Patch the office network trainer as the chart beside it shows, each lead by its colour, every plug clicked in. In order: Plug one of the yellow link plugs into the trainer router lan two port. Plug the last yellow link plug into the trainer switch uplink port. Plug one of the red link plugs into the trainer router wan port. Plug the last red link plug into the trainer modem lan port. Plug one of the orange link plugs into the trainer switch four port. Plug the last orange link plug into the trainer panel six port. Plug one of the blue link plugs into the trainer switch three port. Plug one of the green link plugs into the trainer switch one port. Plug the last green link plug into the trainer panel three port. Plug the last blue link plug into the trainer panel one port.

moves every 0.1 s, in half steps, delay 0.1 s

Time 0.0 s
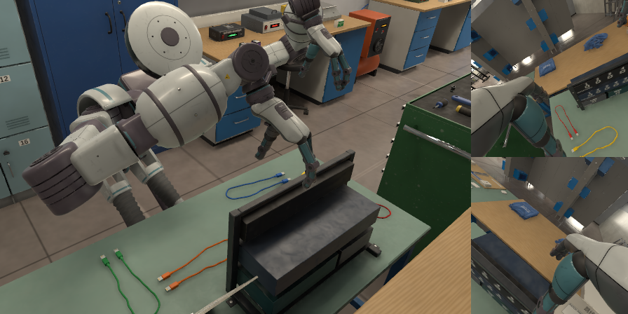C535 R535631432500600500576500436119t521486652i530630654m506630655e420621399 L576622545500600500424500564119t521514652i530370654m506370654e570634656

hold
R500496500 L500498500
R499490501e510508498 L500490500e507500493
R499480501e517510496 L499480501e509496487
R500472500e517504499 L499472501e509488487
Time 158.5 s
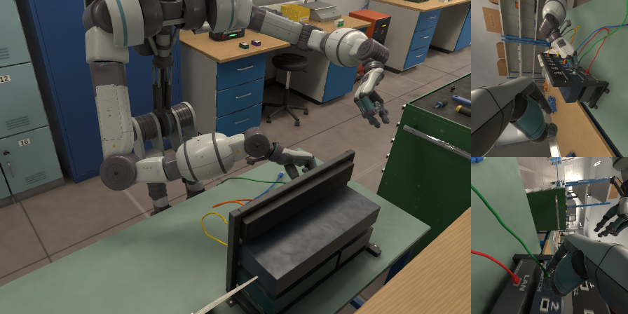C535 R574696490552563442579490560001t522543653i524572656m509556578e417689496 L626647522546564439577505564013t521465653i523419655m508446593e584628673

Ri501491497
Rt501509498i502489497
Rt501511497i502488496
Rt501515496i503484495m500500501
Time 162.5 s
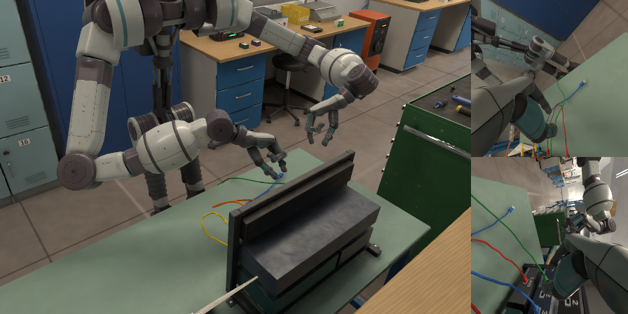C535 R538683497558568455565494575014t521535653i523582655m508556589e382675477 L578679538484585450586487450013t521465653i523419655m508446593e586639655

R392492474505478508500m500500502 L423550520511556486500
R392494474505480508500m500500502 L423550520509556485500e510502464
R392496473505480508500 L422548521508556482500e519482465
R392498474503480506500m500499501 L423546524504554481500e525470466
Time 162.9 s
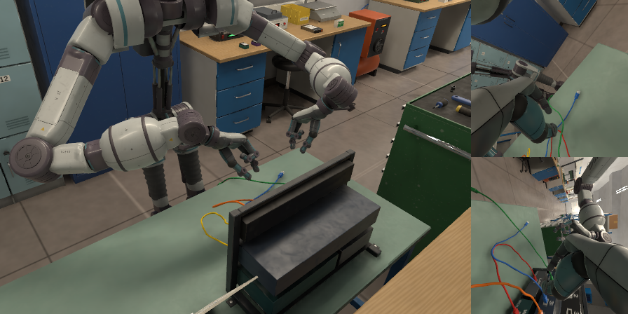C535 R515682492560572465554496584013t521535653i523582655m509555592e358655467 L562690543476590463558482420013t521465653i523419655m508446593e588640648

R392504474504480509500m500499501 L421550523503554483500e520480463
R393512476504480509500 L422550526503554483500e517486459
R395512473503478506500 L425546525500554484500e513490454
R394520475505478508500 L425548528499554483500e514484453
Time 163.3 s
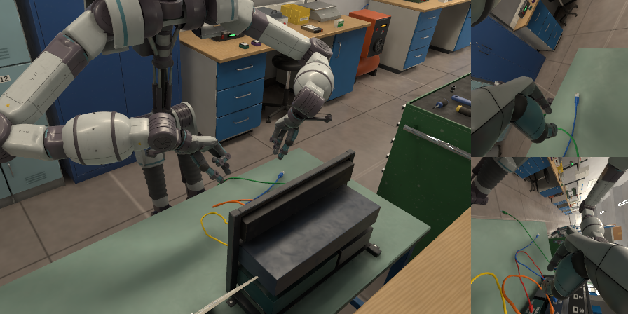C535 R493683488561575475542497591013t521535653i523581655m509554593e338633465 L546701548476593474520478404013t521465653i523419655m508446593e592637640

R396526476505480508500 L423546529496556484500e512490449
R399530475502480508500 L423544531496554484500e512490444
R399538475504480509500 L421548535495554485500e513488435
R406536474502480508500 L424544534492554486500e513482424
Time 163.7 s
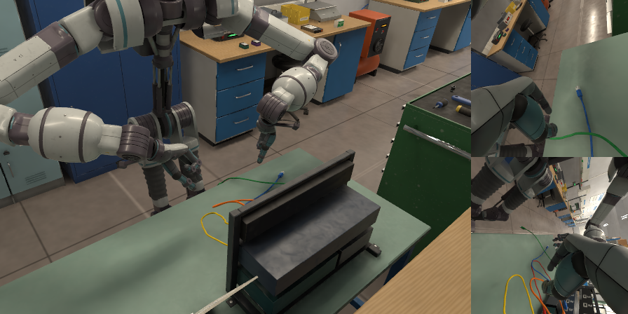C535 R471689484560579486528497596013t521535653i523581655m509554593e325616469 L530711555478596480479475405013t521465653i523419655m508446593e594634628

R414536477503482506500 L426542538492554486500e509482415
R431532483503486506500 L426544542491554488500e503492409
R450522487501490505500 L427546541488554488500e494502404
R475514492 L429552537487554490500e482520405
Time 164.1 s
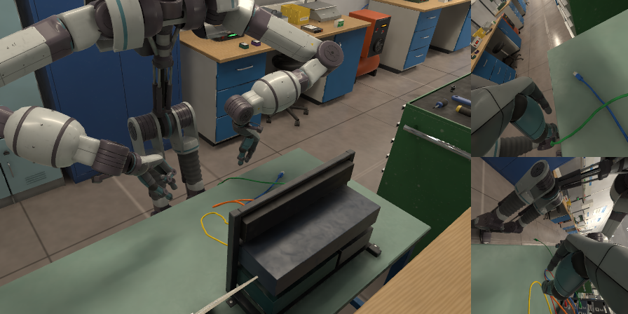C535 R455695481558581494517495598013t521535653i523581655m509554593e320608471 L514721563480596481441473424013t521465653i523419655m508446593e595633610

R492504498 L433556530487552490500e468540421
L440566518488546493500
L448570509490538494500
R500500500 L462562501495524497500
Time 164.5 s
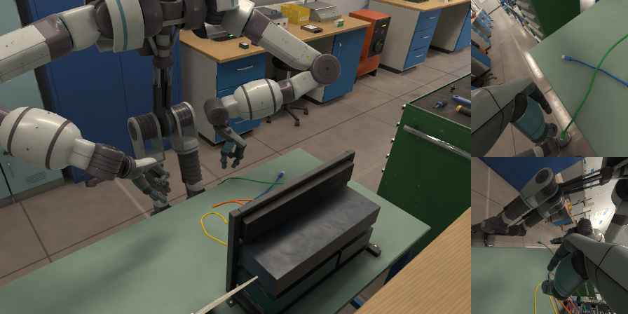C535 R453696480557582495515496599013t521535653i523581655m509554593e320607471 L501734568480596479417472452013t521465653i523419655m508446593e587642595

L475546495
L490526494
hold
hold
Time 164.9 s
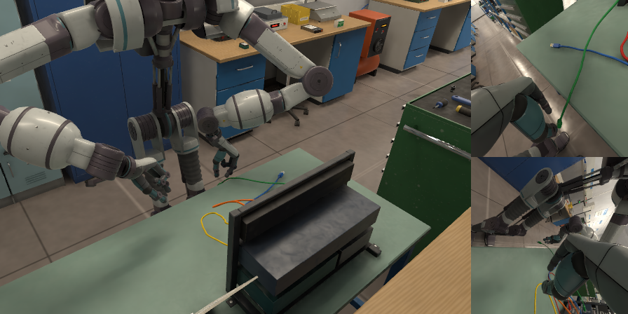C535 R453696480557582495515496599013t521535653i523581655m509554593e320607471 L497742567479596479413472459013t521465653i523419655m508446593e584646592

hold
hold
hold
R499500502
R499500502
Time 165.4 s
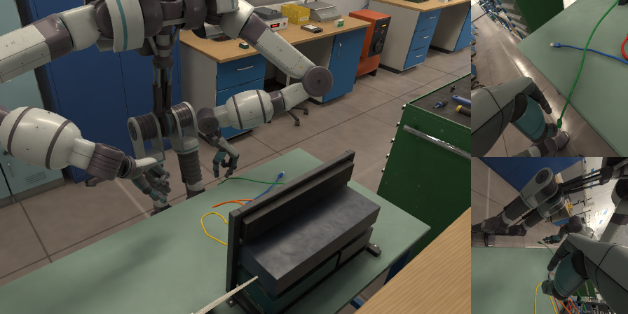C535 R453696480557582495515496599013t521535653i523581655m509554593e320607471 L497742567479596479413472459013t521465653i523419655m508446593e584646592

hold
hold
L500514496497502501500
L498530492495504501500
L496538491495506501500
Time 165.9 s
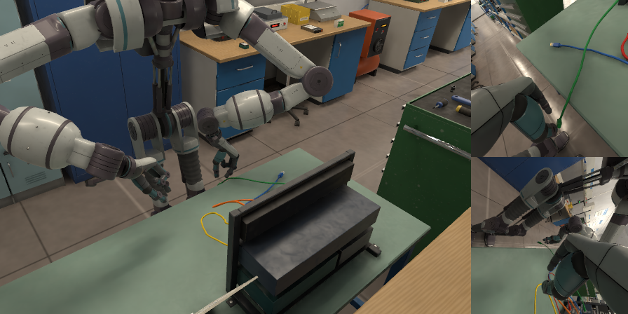C535 R452696480557582495515496599013t521535653i523581655m509554593e319607471 L497744566479595478413471460013t521465653i523419655m508446593e583647592

L496536491496506502500
L497528494
L498518496
L498510499
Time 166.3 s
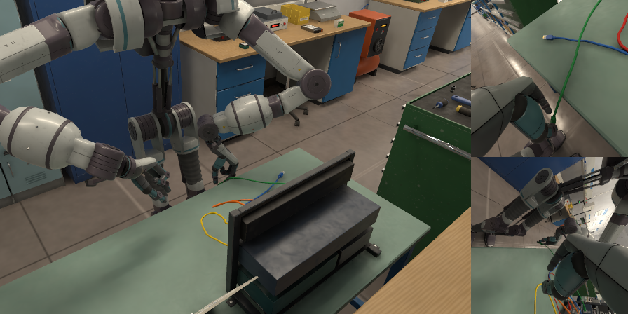C535 R452696480557582495515496599013t521535653i523581655m509554593e319607471 L496751565477594477412469463013t521465653i523419655m508446593e582649591

hold
hold
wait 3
L498498499
hold
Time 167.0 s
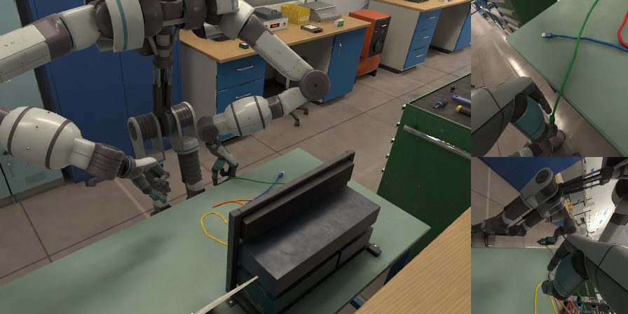C535 R452696480557582495515496599013t521535653i523581655m509554593e319607471 L496751565477594477412469463013t521465653i523419655m508446593e582649591

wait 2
L501502498t500497500i500503500
L499502497t500495500i500505500
hold
Lt500496500i500505500
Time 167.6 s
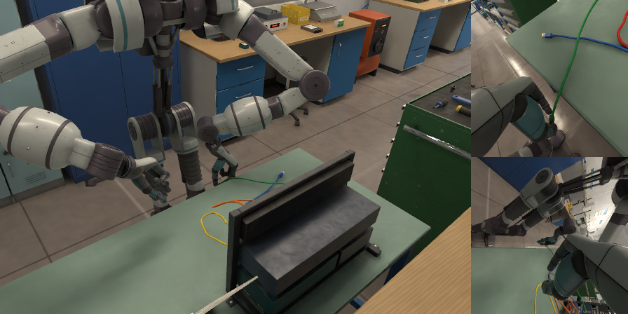C535 R452696480557582495515496599013t521535653i523581655m509554593e319607471 L495751564477594477412469463008t521462653i523422655m508446593e581649591

Lt500496500i501505500
Lt500496500i501505500
Lt500496500i501505500
Lt500497499i500503499
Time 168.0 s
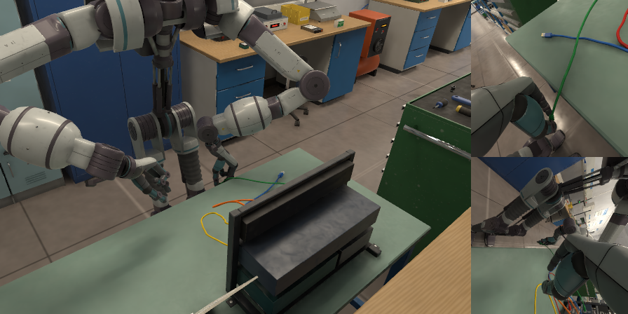C535 R452696480557582495515496599013t521535653i523581655m509554593e319607471 L495751564477594477412469463002t522458654i524426655m508445593e581649591

Lt501492497i501508497m500500497
Lt501486495i502513495m500501496
Lt501485495i502514495
Li502514495m500500496
